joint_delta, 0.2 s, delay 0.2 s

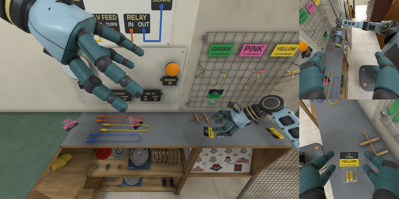R joints 30 56 -14 85 95 -87 27, 521 -335 63, 22 60 -77, 94 -34 0, 66, tips 19 -41 131, 19 41 131, -19 41 131, -19 -41 131. L joints 94 38 -36 112 -62 88 -93, 333 33 429, 8 -77 -63, -100 -2 -9, 112, tips 19 66 131, 19 -66 131, -19 -66 131, -19 66 131. Torso joints 622. Base. Head 0 37. Camera 140 -1 516, 80 0 -61, 0 -100 0

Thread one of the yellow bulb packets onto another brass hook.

R492470476489471529487501i500500500m500500500r500500500 B500500500
